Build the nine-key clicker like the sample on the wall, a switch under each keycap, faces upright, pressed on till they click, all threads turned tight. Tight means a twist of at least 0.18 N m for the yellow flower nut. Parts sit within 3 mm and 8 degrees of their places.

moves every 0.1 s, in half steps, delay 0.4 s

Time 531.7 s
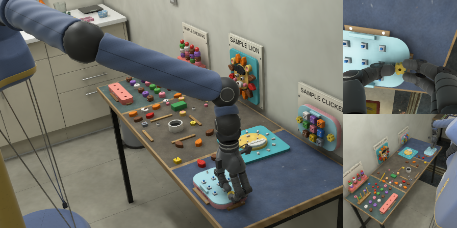C527 R523724542500600501546501411014t500479658i515514660m485517660e425588557

Rt500504498i500497498m500495497
Rt500501500i500499500m500499500
Rt500499500i500501500m500501500
Rt500497500i500503500m500503500
Rt500496500i500505500m500504500
Rt500495500i500505500m500505500
hold
Rt500501500i500504500
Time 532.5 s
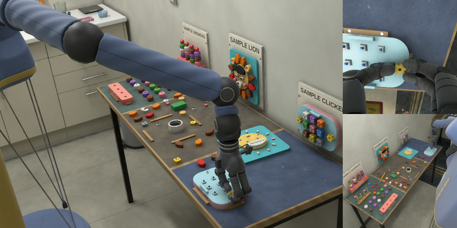C527 R523724542500600500544500410015t500478658i515515660m485517660e425588557

hold
Ri500503500
R495494503500482500500
R493494502500444500500
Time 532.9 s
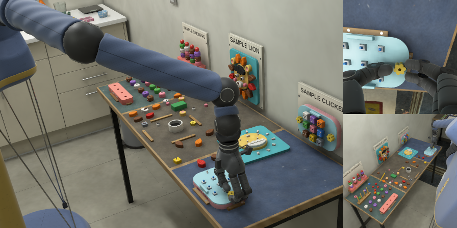C527 R523724542500600500545500410025t500473658i515519660m485522660e424588557

R493494502501414498500
R493496499501404498500e520488514
R493496499500402500500
R494496501500404500500
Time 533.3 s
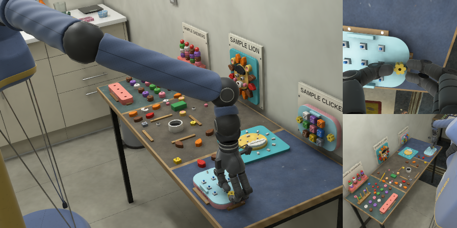C527 R523724542500600500555500416025t500475658i515523660m485523660e425587557

R496496502500404500500e520492519
R497494500500402500500
R497494500500402500500
R494496501500404500500
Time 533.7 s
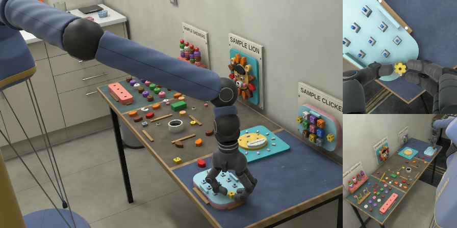C527 R522724541500600500597500474025t500475658i515523660m485523660e425585558

R494496501500402500500
R496494499500402500500
R497494500500402500500e519500518
R497496500500404500500
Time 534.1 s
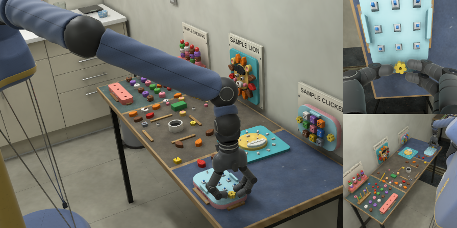C527 R523724541500600500593500538025t500475658i515523660m485523660e426584558

R499496502501404498500
R494496501500402500500
R496494502500404500500
R497496503500404500500
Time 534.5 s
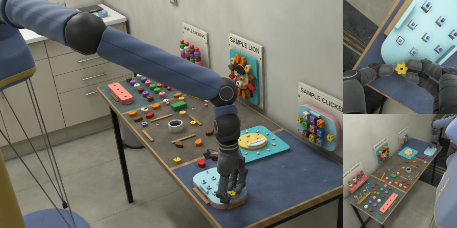C527 R523724541500600500542501591025t500475658i515523660m485523660e427583559

R499496502500406500500
R497496503500406500500e516504518
R497496503500408500500
R497494503500406500500
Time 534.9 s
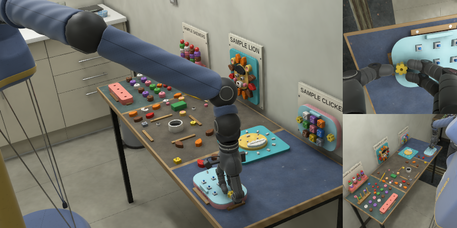C527 R523724541500600500461500592025t500475658i515523660m485523660e428581559

R496494502500406500500
R495496503500408500500
R495496503500408500500
R496496502500408500500
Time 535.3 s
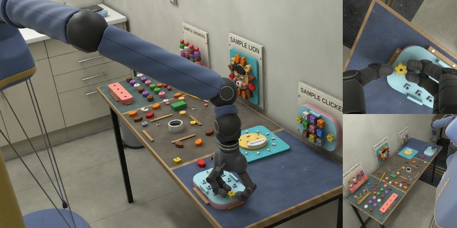C527 R523724541500600500410500543025t500475658i515523660m485523660e428581560

R497496500500408500500
R496496502501432498500e514510511
R496496502501470498500
hold
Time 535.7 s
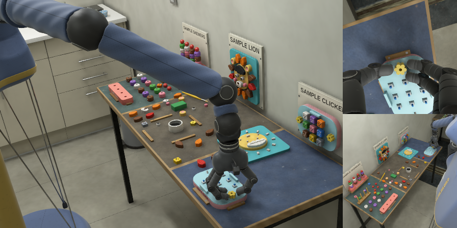C527 R523724542500600500403500474025t500475658i515523660m485523660e428579560

R497496500500498500500
hold
R496496502t500501500i500499500m500499500
Rt500505500i500495500m500495500
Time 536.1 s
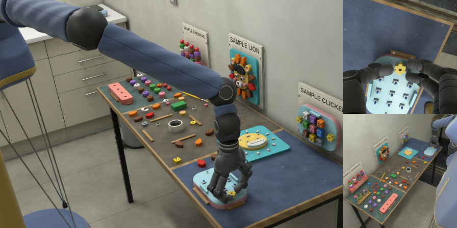C527 R523724542500600500421500439025t500475658i515523660m485523660e428580560

hold
Ri500495500m500495500
Rt500498500i500495500m500495500
Ri500495500m500500499
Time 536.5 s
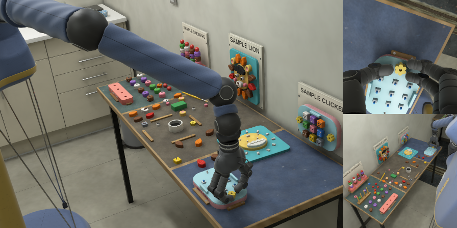C527 R523724542500600500421500438025t500476658i515523660m485523660e428580560

Ri500495500m500501499
Ri500495500
Ri500495500
Ri500495500
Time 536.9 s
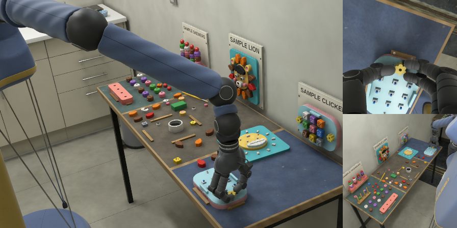C527 R523724542500600500421500438016t500478658i515516660m485518661e428580560

Rt500502500i500499499
Rt500505499i500497498m500497499
Rt500508497i500495496m500495498
Rt500508496i500493496m500494497
Rt500505498i500494497m500495498
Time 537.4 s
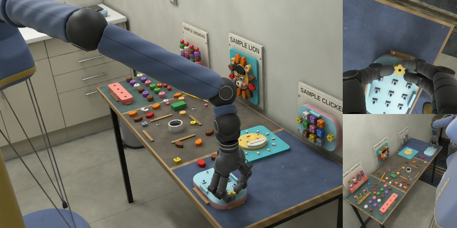C527 R523724542500600500421500438015t500478658i515512661m485519660e428580560

R496496502500526500500t500506498i500493497m500494498
R497496500500564500500
R497496500500586500500
R497496500500592500500t500507497i500492496m500492497
R497496500500594500500t500508496i500491495
R498496499498596499500m500491496e511512514
